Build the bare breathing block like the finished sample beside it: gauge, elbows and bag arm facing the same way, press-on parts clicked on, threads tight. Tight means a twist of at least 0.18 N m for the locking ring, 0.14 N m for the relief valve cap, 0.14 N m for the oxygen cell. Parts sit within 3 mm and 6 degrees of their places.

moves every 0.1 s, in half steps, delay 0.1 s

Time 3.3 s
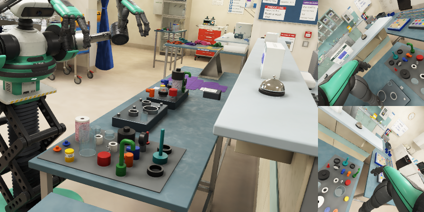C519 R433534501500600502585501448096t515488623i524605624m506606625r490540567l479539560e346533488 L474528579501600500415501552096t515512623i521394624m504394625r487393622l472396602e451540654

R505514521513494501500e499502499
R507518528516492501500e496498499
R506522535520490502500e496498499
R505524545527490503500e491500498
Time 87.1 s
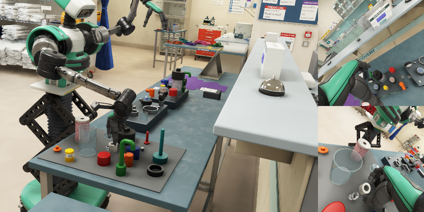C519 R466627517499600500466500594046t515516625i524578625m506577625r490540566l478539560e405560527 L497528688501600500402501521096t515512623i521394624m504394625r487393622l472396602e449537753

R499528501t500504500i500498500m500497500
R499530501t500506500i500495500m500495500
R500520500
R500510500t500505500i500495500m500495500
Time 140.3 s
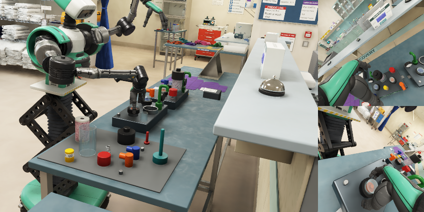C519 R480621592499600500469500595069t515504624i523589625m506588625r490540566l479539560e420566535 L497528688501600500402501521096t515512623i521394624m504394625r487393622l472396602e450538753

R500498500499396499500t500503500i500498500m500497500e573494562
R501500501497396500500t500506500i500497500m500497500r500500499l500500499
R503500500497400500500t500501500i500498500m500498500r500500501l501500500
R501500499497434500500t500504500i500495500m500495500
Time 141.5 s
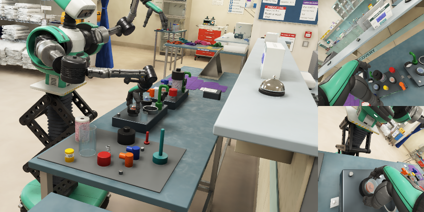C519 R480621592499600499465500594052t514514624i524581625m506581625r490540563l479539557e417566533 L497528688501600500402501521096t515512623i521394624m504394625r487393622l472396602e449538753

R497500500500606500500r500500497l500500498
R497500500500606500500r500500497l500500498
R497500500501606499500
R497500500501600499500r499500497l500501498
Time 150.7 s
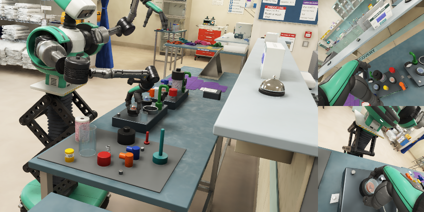C519 R480622592499600499454500589052t514514624i524580625m506581625r491540561l479539555e419567535 L497528688501600500402501521096t515512623i521394624m504394625r487393622l472396602e450538753

R499500499500606500500
R499500499500606497500r500501497l500501498
R499500499500604497500e425480463
R497500500501602499500
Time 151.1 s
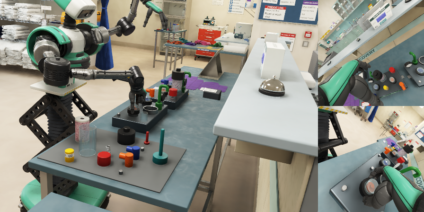C519 R480622592499600499526501596052t515514624i524580625m506580625r491540558l479540553e404565526 L497528688501600500402501521096t515512623i521394624m504394625r487393622l472396602e450538753

R497500500500598500500r499501499l500501498
R497500500500592500500
R499500501500590500500e483510495
R499500501499592499500r500502499
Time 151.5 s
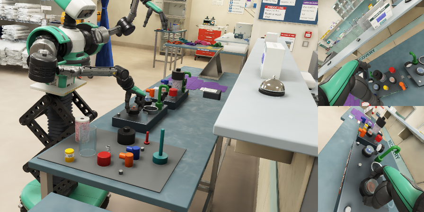C519 R480622592499600500581501559052t515513624i524580625m506580625r490541557l478541551e397564524 L497528688501600500402501521096t515512623i521394624m504394625r487393622l472396602e450538753

R499500501499598499500
R499500501499602499500i499490499m500489498
R499500501500604500500t500509499i499495500m500495499r500499500
R500500503500604500500t499500500i500501500m500500501
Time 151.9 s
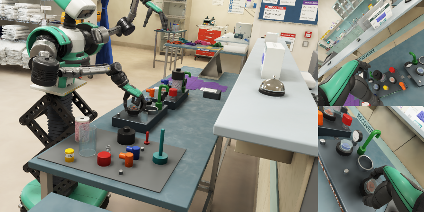C519 R480622592500600500600500493052t515513624i524580625m506580625r490543556l478541551e404569527 L497528688501600500402501521096t515512623i521394624m504394625r487393622l472396602e450538753

R500500503499580499500t500499500m500501500
R499500501499540499500t500499500i500502500m500502500
Rt501498500i500502500m500502500
Rt501497500i500503500m500503500
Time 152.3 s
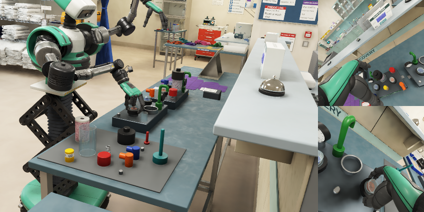C519 R480622592500600500587500450056t514511624i524582625m506583626r490542556l478541551e413572532 L497528688501600500402501521096t515512623i521394624m504394625r487393622l472396602e450538753

R500498500t501493500i500507500m500506500r500499504l500500503
Rt500494500i500506500l500499503
Rt500496500i500504500r500499507l501498506
Rl500499503
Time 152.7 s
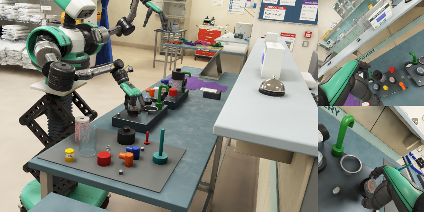C519 R480622592500600500587500450068t515505624i524588625m506588626r490541560l478541553e413572532 L496528688501600500402501521096t515512623i521394624m504394625r487393622l472396602e450538753

R500500500500482500500r500500504
R499500499500442500500l500500502
R496500499500410500500r500500502
R496498499500398500500
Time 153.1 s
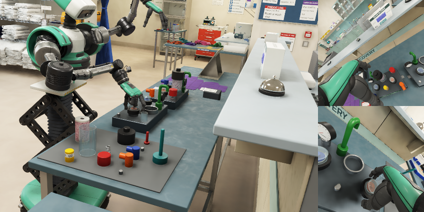C519 R480622592500600499597500474069t515504624i524589625m506589626r490541564l478540557e405570527 L497528688501600500402501521096t515512623i521394624m504394625r487393622l472396602e450538753

R499498499500398500500l500500502e442472474
R501498499501402499500r500500501
R501498499503408500500
R500500497503410500500l501499501
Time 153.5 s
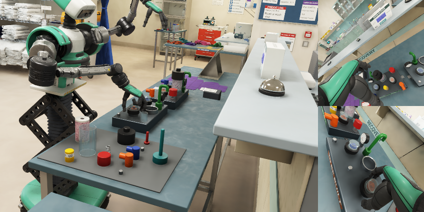C519 R480622592500600498590501544069t515504624i524589625m506589626r490540566l478540559e397565524 L496528688501600500402501521096t515512623i521394624m504394625r487393622l472396602e450538753

R500498497503408500500
R501498499503404500500
R500498500500400500500
R501500501500396500500e568510530
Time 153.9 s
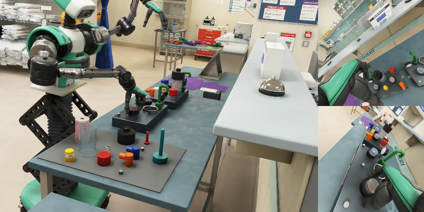C519 R480622591499600499544501590069t515504624i524589625m506589626r490540566l479539560e403567526 L496528688501600500402501521096t515512623i521394624m504394625r487393622l472396602e450538753

R501500501500394500500
R503498500500394500500
R500500500500396500500t500502500i500499500m500498500
R500500500500396500500t500507500i500493500m500493500e577500558
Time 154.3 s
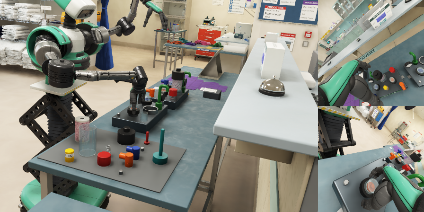C519 R480622591500600500471500596069t515504624i524589625m506589626r490540566l479539560e419570535 L497528688501600500402501521096t515512623i521394624m504394625r487393622l472396602e450538753

R500500500499396501500
R501498499497396500500i500498500m500498499r500500499l500500499
R501500501497398500500t499500500i500499500m501499500r499500500e557478559
R500500500497428500500t500504500i500495500m501495500e538470538
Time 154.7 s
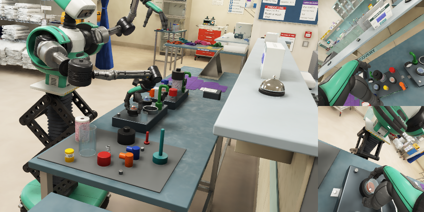C519 R480622592500600501414499551058t515511624i524583626m506584625r490540566l479539559e432568547 L497528688501600500402501521096t515512623i521394624m504394625r487393622l472396602e449538753

R501498499497472500500i500495500m501500500
R500500497499528499500i499500500m500501500l500500501
R498500496499574499500t500505500i499498500m500497499r501500500
R498502496500598500500t501512499i499493500m499492499r501500497l500501498e447506443
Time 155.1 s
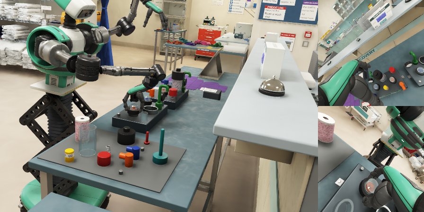C519 R480622592500600500411500545055t515512624i524583626m507583625r489540566l479539560e431566546 L497528688501600500402501521096t515512623i521394624m504394625r487393622l472396602e449538753

R499500499501604501500t502519497i499488499m499488498l501500497
R499500499500606500500t503519497r500500497
R497500500500606500500t502520497i499487498m500488498r500500497l501501497
R497500500500606500500l501501497
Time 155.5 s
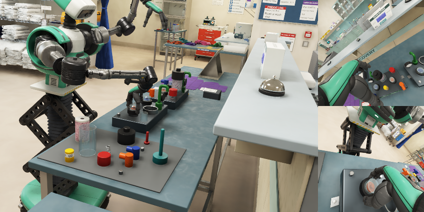C519 R480622592499600499464501593052t515514624i523581626m506581625r490540563l479539557e417567534 L497528688501600500402501521096t515512623i521394624m504394625r487393622l472396602e450538753

R499500499501604499500r500500497
R499500499501604499500i499489499r500500497l500500498
R497500500501604499500
R497500500500600500500r499501497l500500498e447478478
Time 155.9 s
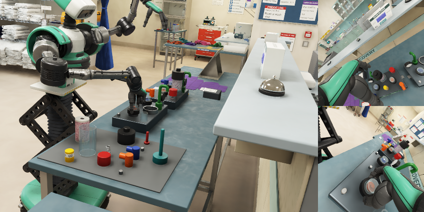C519 R480622592499600499537501593052t514514624i524581625m506581625r491540559l479540554e402565526 L496528688501600500402501521096t515512623i521394624m504394625r487393622l472396602e450538753

R497500500500594500500
R499500501500590497500
R499500501500592497500t503520497r500501499l500501499e492522500
R499500501499594499500
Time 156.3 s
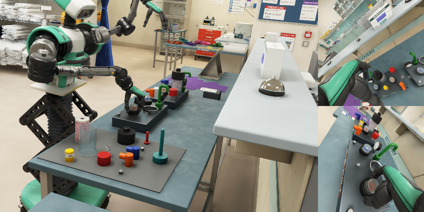C519 R480622592500600499586501551052t514514624i524581626m506581626r490541557l479540552e397565524 L497528688501600500402501521096t515512623i521394624m504394625r487393622l472396602e450538753

R500500500500600500500
R500500500499604499500t506520497r500501499l500501499
R500498500499606499500t510520497
R500498500499596499500t513520497r500501499
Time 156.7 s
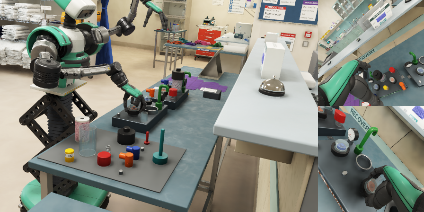C519 R480622592500600500596500474050t506515624i525580626m507581626r490542556l478542551e406571528 L497528688501600500402501521096t515512623i521394624m504394625r487393622l472396602e450538753

R500498503499558499500t516519497
R500498506499522499500t519517498i497490499m499491498
Rt518515499i497491499m499493499
Rt516513499i497493499m499494498
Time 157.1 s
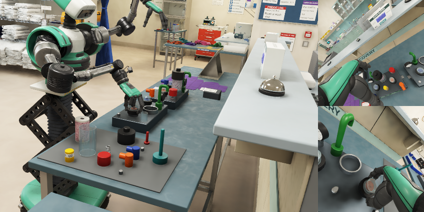C519 R480622591500600499587499450049t506515623i525580626m506579625r490543556l478542551e412573532 L496528688501600500402501521096t515512623i521394624m504394625r487393622l472396602e450538753

Rt515511500m499495499
Ri498492499
Rt516513499i498491499
Rt518517498i498489498m500493498
Rt518519497m500492498
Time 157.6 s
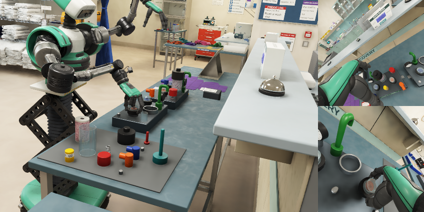C519 R480622591500600499587499450050t507515624i523580626m506579625r490543556l478542551e412573532 L496528688501600500402501521096t515512623i521394624m504394625r487393622l472396602e450538753

hold
Rt512512499i498493499m500495499
Rt503503500i500498500m500499500
R503498508501500501500t500499500i500501500m500501500
Rt501498500i500501500m500502500
R502498507500498500500t502498500i500502500m500502500
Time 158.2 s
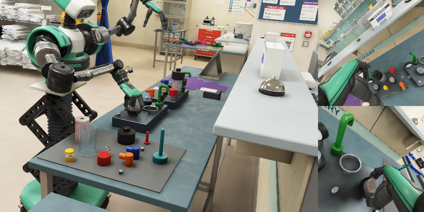C519 R480622591500600499587500450052t505513623i523581625m506580625r490543556l478542551e412573532 L496528688501600500402501521096t515512623i521394624m504394625r487393622l472396602e450538753

Rt502498500i500503500m500502500
R499498501500498500500t503493500i500507500m500506500r500499502l500499501
Rt505492501i500507500m500509500r500497503l501497503
R500490500500498500500t506494501i500504500m500507500r500498506l500499504e500488497
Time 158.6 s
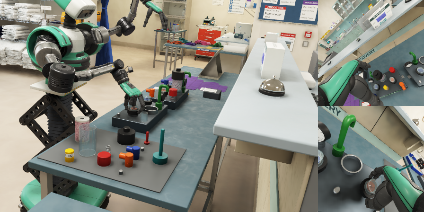C519 R480622592500600499587500451062t508508623i523586625m506585625r490542557l478541551e412573532 L497528688501600500402501521096t515512623i521394624m504394625r487393622l472396602e450538753

R500470500t505498501m500503500r500499504l500499503
R500446500500498500500t504500500r500500503l500500506
R497424497500494500500r500500502
R494414489500490500500r500500502
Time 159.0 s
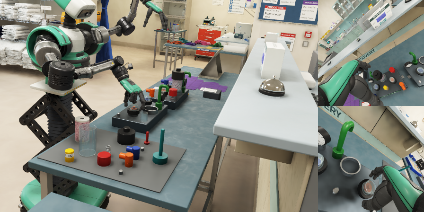C519 R480615592500600499588500453070t514505624i523589625m506590625r490540562l478539557e412569531 L497528688501600500402501521096t515512623i521394624m504394625r487393622l472396602e449538753

R485424469500490500500r500500502
R472448447500488500500t500505500i500495500m501496500r500500503
R460474422501486501500t500511500i500490500m501491500
R453490407501484501500t500512500i500488500m500488500
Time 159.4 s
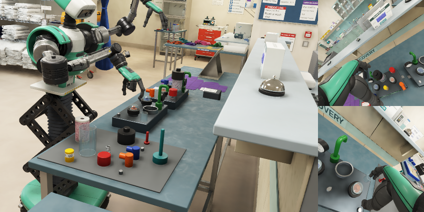C519 R476601584500600499592499460065t515507624i523586625m506588625r490540565l478540559e399563525 L497529688501600500402501521096t515512623i521394624m504394625r487393622l472396602e449538753

R448498400500484500500t500504500i500499500m500499500
R447498399500484500500t500499500i500499500m500499500
R449498399500484500500t500502500i500498500m500497500
R449498399500484500500t501506500i500495500m500494499
